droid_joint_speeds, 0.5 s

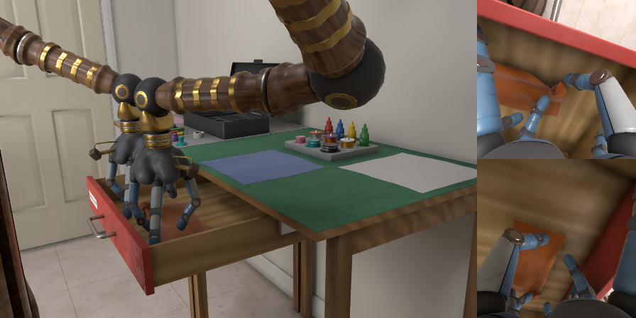R joints -7 54 -102 100 52 -86 -33, 313 238 758, 0 0 -100, -82 58 0, 46, tips 0 -32 179, 146 0 157, 0 33 179, -146 0 157. L joints 97 77 -135 129 48 -67 11, 335 425 758, 0 0 -100, -82 58 0, 46, tips 0 33 179, 143 0 160, 0 -33 179, -146 0 158. Torso joints 385. Base. Camera -70 -560 1134, 58 78 -26, 80 -60 -3

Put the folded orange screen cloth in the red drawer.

[-0.02, 0.07, 0.06, 0.14, 0.08, -0.11, 0.10, 0.76, 0.000, 0.000, 0.000, 0.000, 0.000, 0.000, 0.000, 0.000, 0.000, 0.000, 0.000, 0.000, 0.05, 0.12, 0.07, 0.17, 0.08, -0.05, 0.02, 0.76, 0.000, 0.000, 0.000, 0.000, 0.000, 0.000, 0.000, 0.000, 0.000, 0.000, 0.000, 0.000, -0.001, 0.000, 0.000, 0.000]
